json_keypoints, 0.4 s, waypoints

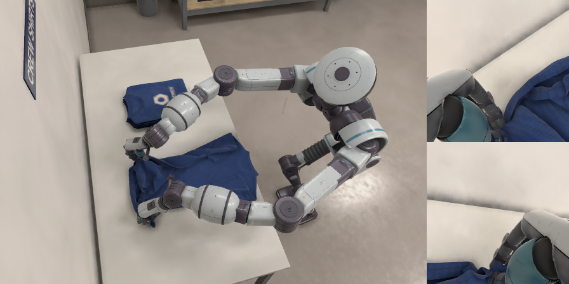R 1046 -119 82, -1 0 -100, 77 -64 0, 0, tips 22 51 151, 30 71 154, 6 70 154. L 1040 175 29, 0 -1 -100, -100 1 0, 0, tips 23 -50 151, 30 -70 154, 5 -72 154. Base. Camera 1028 815 1509, -21 -53 -82, -96 29 6
{"right": {"points": [1046.8, -118.8, 202.3, 1038.3, -112.9, 82.3, 1053.6, -125.7, 82.3], "thumb": [22.1, 50.8, 151.4], "index": [29.8, 71.3, 153.6], "middle": [5.9, 70.3, 153.5]}, "left": {"points": [1039.8, 175.4, 149.5, 1029.7, 174.7, 29.5, 1049.8, 174.5, 29.5], "thumb": [22.8, -50.5, 151.5], "index": [29.9, -70.4, 153.8], "middle": [5.2, -71.5, 153.9]}, "base": [0.0, 0.0, 0.000]}

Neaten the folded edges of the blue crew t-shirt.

{"right": {"points": [1053.8, -130.2, 206.3, 1045.2, -123.7, 86.4, 1061.3, -136.0, 86.3], "thumb": [22.7, 56.9, 149.4], "index": [29.5, 66.6, 152.5], "middle": [5.9, 69.3, 153.2]}, "left": {"points": [1046.0, 178.8, 179.5, 1035.9, 178.1, 59.5, 1055.9, 177.8, 59.5], "thumb": [23.7, -67.2, 145.2], "index": [29.4, -57.3, 148.7], "middle": [5.8, -64.6, 150.8]}, "base": [0.2, 0.1, 0.000]}
